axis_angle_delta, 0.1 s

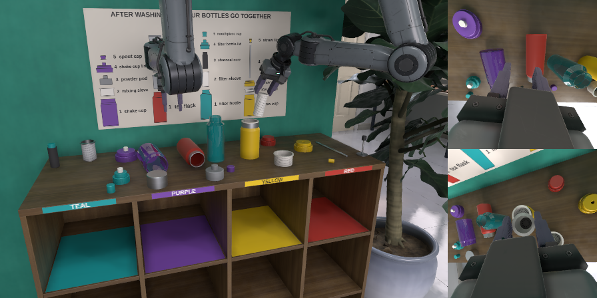R 402 -134 1169, 60 17 -78, 1 -98 -20, 44. L 466 196 1113, 20 -4 -98, -12 -99 2, 43. Base. Camera -744 362 1354, 91 -27 -32, -29 -96 0

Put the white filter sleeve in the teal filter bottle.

right position: 1.2 5.7 1.4; rotation: -0.23 -0.09 0.97 10.8; gripper: 3.4
left position: 0.7 5.9 -1.4; rotation: 0.08 -0.08 0.99 6.0
base: 0.0 0.0 0.0
